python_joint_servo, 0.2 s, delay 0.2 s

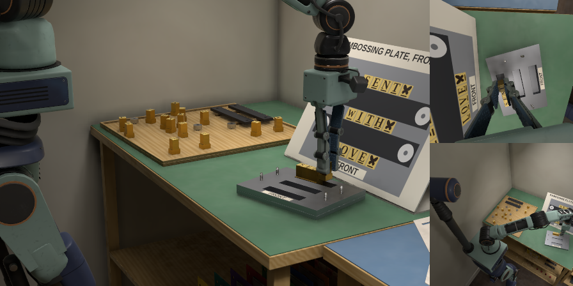R joints 56 64 30 68 -33 56 -128, 508 -401 68, -1 0 -100, -96 -28 1, 15. Torso joints 412. Base. Camera -292 -1476 498, 44 85 -28, 89 -46 -2
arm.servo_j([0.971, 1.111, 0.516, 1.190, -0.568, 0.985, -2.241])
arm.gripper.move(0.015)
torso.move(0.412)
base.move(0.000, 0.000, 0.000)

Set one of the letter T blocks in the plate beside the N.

arm.servo_j([0.971, 1.114, 0.514, 1.194, -0.569, 0.978, -2.239])
arm.gripper.move(0.000)
